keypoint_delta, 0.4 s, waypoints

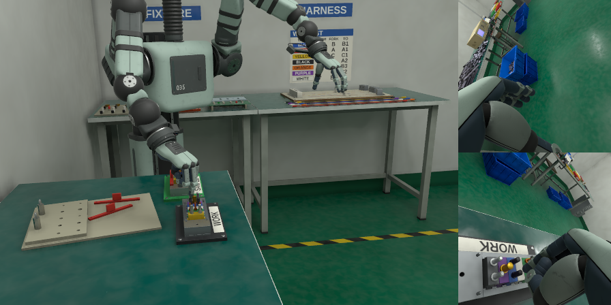R -100 340 884, 7 100 -4, 79 -8 -61, 0, tips 18 37 67, 14 45 106, 5 37 63, -8 34 56. L 311 180 1357, 0 100 0, -66 0 75, 81, tips 13 10 103, 18 -89 104, 3 -89 105, -11 -90 102. Base. Camera 416, -1 27 96, 100 3 0

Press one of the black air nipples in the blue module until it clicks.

R500509497t501501500i501495498m500500500r500500500 L500501499 B500500500
